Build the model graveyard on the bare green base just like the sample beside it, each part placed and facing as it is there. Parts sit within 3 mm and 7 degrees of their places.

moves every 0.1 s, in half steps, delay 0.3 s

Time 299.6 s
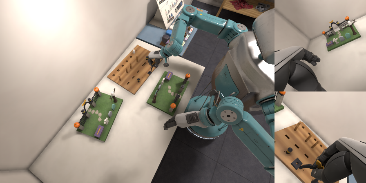C562 R528692398500600500415500553000t516536624i521553625m504551626e576644454 L543654291500600500600500508096t515512623i521394624m504394625e618627244

R578488424e502422431
R578492426e505436427
R578496426e505452423
R576496425500498500500e508458418
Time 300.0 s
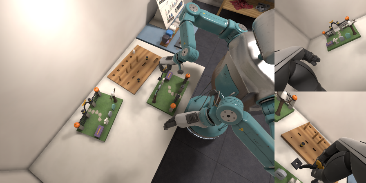C562 R544688383500600500414500552000t516536624i521553625m504551626e575630441 L543653291500600500600500508096t515512623i521394624m504394625e618627244

R572502427e506476419
R567506434t499508498m500495497e505490425
R549516454
R529522472
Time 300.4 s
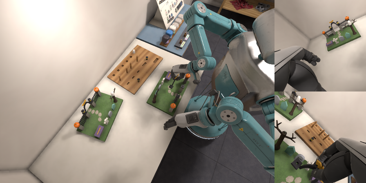C562 R562688365500600501414499551000t516536624i521553625m504551626e576622424 L543653291500600500600500508096t515512623i521394624m504394625e618627244

R511516489
hold
R500500500
hold
